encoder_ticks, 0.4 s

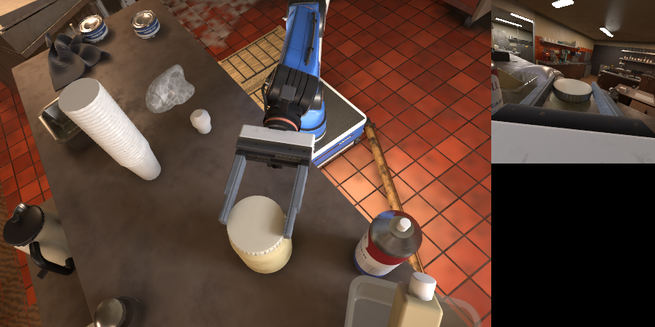R joints 43 12 62 -22 17 21, 902 -697 1328, 66 -76 1, -76 -66 1, 92. Camera 1064 -730 1791, -48 15 -86, 54 82 -16
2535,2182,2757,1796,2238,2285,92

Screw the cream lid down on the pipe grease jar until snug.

2472,2206,2729,1401,2387,2650,82
